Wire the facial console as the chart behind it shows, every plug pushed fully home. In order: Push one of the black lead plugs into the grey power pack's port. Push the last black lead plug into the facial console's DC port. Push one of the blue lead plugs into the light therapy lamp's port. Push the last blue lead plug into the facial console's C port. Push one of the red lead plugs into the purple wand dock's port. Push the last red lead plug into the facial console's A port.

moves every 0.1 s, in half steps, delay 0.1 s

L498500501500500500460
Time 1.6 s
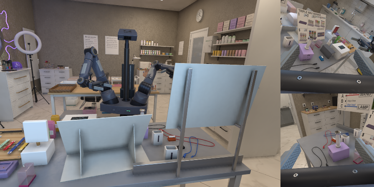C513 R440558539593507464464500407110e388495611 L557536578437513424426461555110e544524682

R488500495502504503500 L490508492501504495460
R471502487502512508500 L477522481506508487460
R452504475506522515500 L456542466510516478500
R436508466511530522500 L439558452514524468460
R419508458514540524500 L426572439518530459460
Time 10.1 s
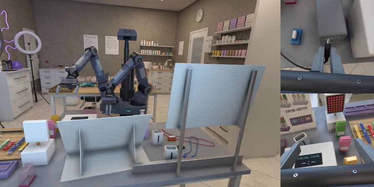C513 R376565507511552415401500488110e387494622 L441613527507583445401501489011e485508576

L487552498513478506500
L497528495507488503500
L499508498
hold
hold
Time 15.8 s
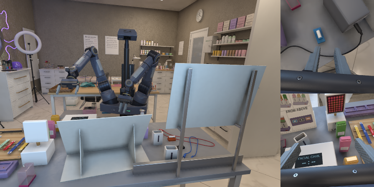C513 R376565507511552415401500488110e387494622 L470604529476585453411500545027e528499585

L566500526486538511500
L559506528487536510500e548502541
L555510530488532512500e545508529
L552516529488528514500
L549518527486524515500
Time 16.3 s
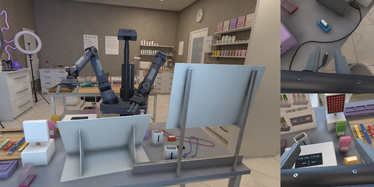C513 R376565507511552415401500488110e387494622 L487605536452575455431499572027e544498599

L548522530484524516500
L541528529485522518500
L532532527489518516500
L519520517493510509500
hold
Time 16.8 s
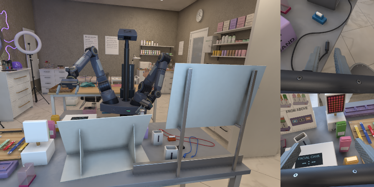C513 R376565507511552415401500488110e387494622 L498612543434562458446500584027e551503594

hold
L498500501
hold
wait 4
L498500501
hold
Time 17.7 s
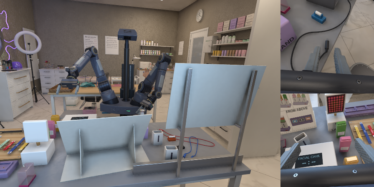C513 R376565507511552415401500488110e387494622 L498612543433561458446500584027e552504593

L499500503
hold
hold
L490506494
L475516485
L462528479
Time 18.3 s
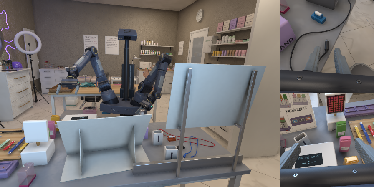C513 R376565507511552415401500488110e387494622 L495614542433561458446500584027e553505589

L458540476500502500500
L462548479
L472550484
L483546491
L491536496
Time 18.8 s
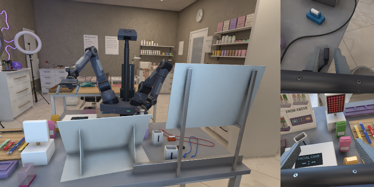C513 R376565507511552415401500488110e387494622 L487625537433562459447500585027e553515574

L497522499
hold
hold
L499498503500500500473
hold
hold
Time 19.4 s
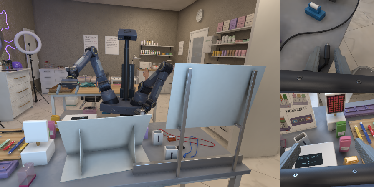C513 R376565507511552415401500488110e387494622 L486629536433561458447500585027e552520568

hold
hold
hold
hold
hold
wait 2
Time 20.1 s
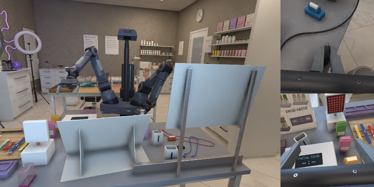C513 R376565507511552415401500488110e387494622 L486629536433561458447500585011e552520568

hold
L501492502
L501484502
L501476502
L498468501
L500474500
L501488502
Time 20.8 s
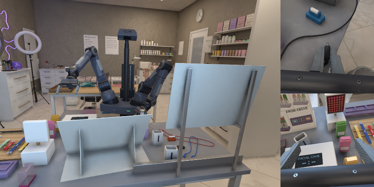C513 R376565507511552415401500488110e387494622 L486625536433562458447500585011e552516573

L501496502
hold
hold
R487498505500504500500 L495484499502500496500
R468500512500508500500 L487462494507500491500
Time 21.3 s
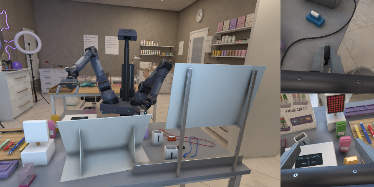C513 R376565507510552415401500488110e387494622 L486623536433562459447500585011e551513575

R456500517500510500500 L478454494508498486500
R455500518500510500500 L471458494508496486500
R455500515500510500500 L466462494511496487500
R451500515501512502500 L465462493510494485500
R430500523501516502500 L447460490511484484500e492492510
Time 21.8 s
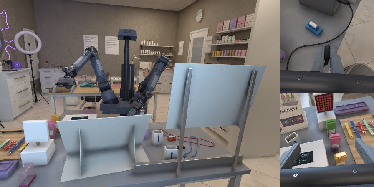C513 R364565511503552415400500497110e386494624 L479612534442573463445499584011e546504585

R405500531500522500500 L422456490511474484500e482500485
R405498531500522500500 L415464497509468488500
R421498528500520500500 L421476500503466493500
R437496523498516501500 L430488504502466499500
R443496522498514501500 L422496507501460502500
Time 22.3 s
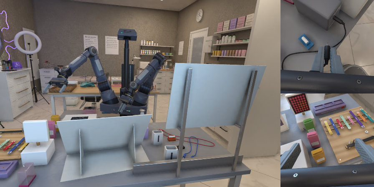C513 R345565517489553416401500513110e385494625 L462604533459581457429501570011e538503581

R445498521500514500500 L407504511498452504500e390514444
R460498515500510500500 L394514514491444505500
L394520517487442505500
L400528515482442506500
L404534515480444505500
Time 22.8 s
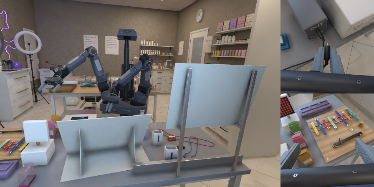C513 R333565521481552417403500522110e385494624 L437607535479577440405500533011e507509568

L409538512478448502500
L418542507478452499500
L435538497481460500500
L457530482486470499500
L481516479491484501500
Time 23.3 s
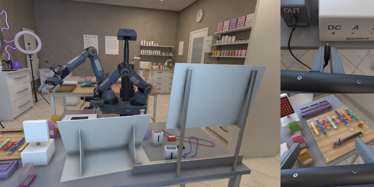C513 R333565521481552417403500522110e385494624 L414617537510564424401500488011e465527570

hold
hold
hold
hold
R501498502
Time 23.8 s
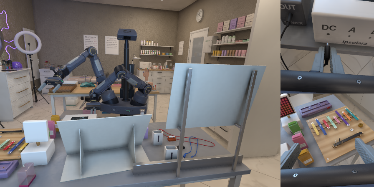C513 R333565521481552417402500522110e385494624 L411619535515561422402500481011e460532571

hold
L503498501
hold
hold
hold
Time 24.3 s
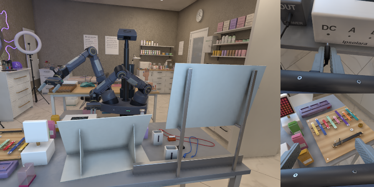C513 R333565521481552417403500522110e385494624 L411619534515561423402500481011e461532571

hold
hold
hold
hold
hold
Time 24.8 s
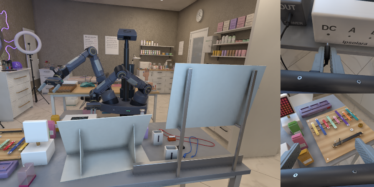C513 R333565521481552417403500522110e385494624 L411619534515561423402500481011e461532571

hold
hold
hold
hold
L502498492
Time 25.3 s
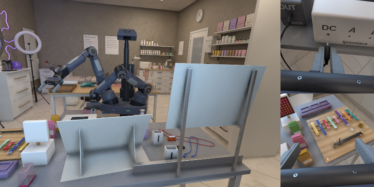C513 R333565521481552417403500522110e385494624 L411619534515561423402500481011e461532571

L506500483
L507500480502500499500
L506500483
L505498485
L505498488
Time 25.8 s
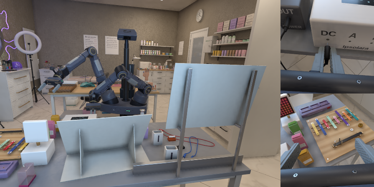C513 R333565521481552417403500522110e385494624 L412619530515562423402500481011e462532569

L505498488
L505498488
L505498485
L506498483
L507498480
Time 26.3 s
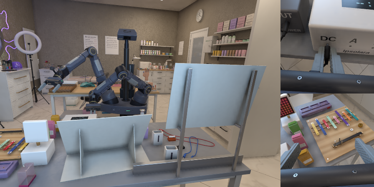C513 R333565521481552417403500522110e385494624 L412619527515562423402501481011e463532568

L506498478
L506498483
hold
hold
hold
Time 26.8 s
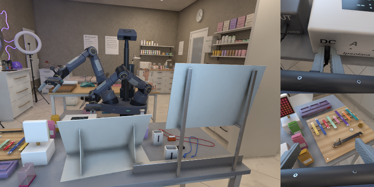C513 R333565521481552417403500522110e385494624 L412619526515563424402501481011e464532567

hold
hold
hold
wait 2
L503498493
L503498501
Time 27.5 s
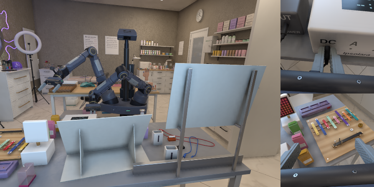C513 R333565521481552417403500522110e385494624 L412619526515563424402501481011e464532567

L502498503
hold
R502496503 L502498503
hold
hold
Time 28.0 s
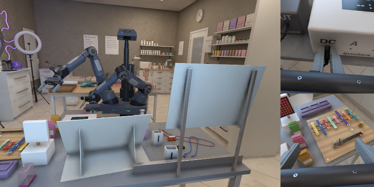C513 R333565521481552417402500522110e385494624 L412619526515562423402500481011e463532567

L502498503500498500516
hold
hold
hold
hold
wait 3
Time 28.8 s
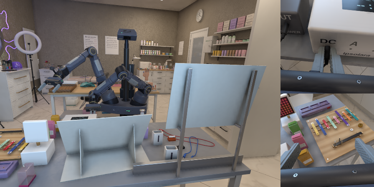C513 R333565521481552417403500522110e385494624 L412619526516562423402500480011e463532568

hold
hold
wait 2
R521496504500496500500 L498482515
R542494508500492500500 L501464530498502501500
R566492514502486499500 L526448531497506499500
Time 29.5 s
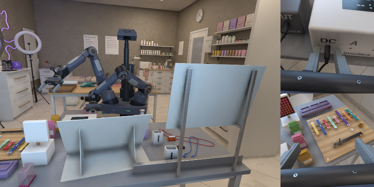C513 R336565521483552417402500520110e385494627 L412617528516562423402500480027e464530569

R585492514503480498500 L557440522497510499500
R604492515504476500500 L588434511497516499500
R615490518503474501500 L604434503500518500500
R615488518503474501500 L613434498502520499500
R602490516503476501500 L611436499503520501500
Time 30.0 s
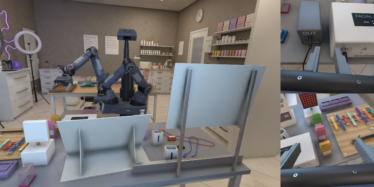C513 R360563524499554416400500501110e384495640 L431601532506561421400500493027e488510571

R587492513502480499500 L613436498504520500500
R565492512502486499500 L611436499506520499500
R537494508502492499500 L612436501506520499500
L615436501504518500500
L615440501503516501500
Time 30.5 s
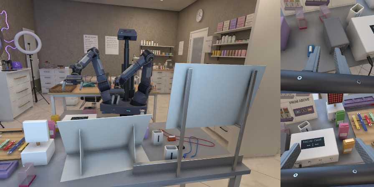C513 R377562527510556418401500488110e385496645 L457586531492564423401500510027e520497585

L613442502500514500500
R501498502 L617444500497512499500
L616448496494510501500
L613454491492506502500
L605462484489504502500
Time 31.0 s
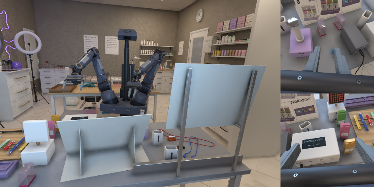C513 R377561527510556418401500488110e385496645 L491570530482562424403500523027e545495630

L596470478489504502500
L583480471491504501500
L577484468493502500500
L571488467495502499500
L570488465497502499500
